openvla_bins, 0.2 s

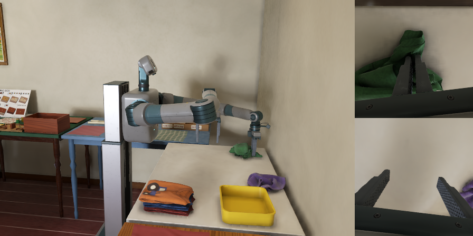R 170 124 1678, -2 98 22, 99 4 -12, 101. L 513 242 2010, -1 97 23, 2 23 -97, 7. Base. Camera 1472, 2 -97 -22

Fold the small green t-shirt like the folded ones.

128 128 128 128 128 128 201 128 128 128 128 128 129 7 128 128 128
